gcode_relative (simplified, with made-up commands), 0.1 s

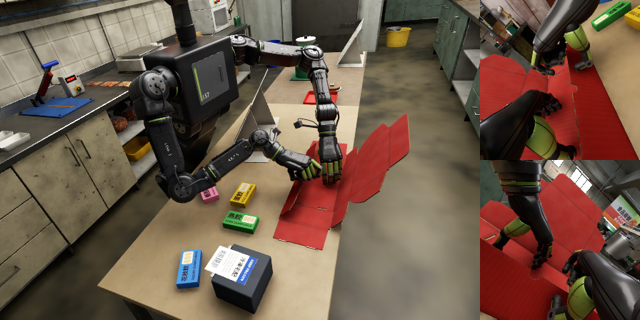R 459 2 832, 33 6 -94, 93 17 33, 27, tips 16 18 106, 16 76 107, 6 43 74, -10 40 66, -22 39 60. L 477 103 797, 1 -1 -100, -51 86 -1, 73, tips 15 -4 124, 21 -91 125, 4 -93 126, -13 -92 122, -27 -93 108. Base. Camera 782 -686 1455, -55 62 -56, 80 59 -14

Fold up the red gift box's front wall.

T1 G91 G1 X-11.2 Y-2.3 Z11.4 A0.1 B0.7 C0.1 S27.0
T2 G91 G1 X0.0 Y0.0 Z0.0 A0.0 B0.0 C0.0 S76.9
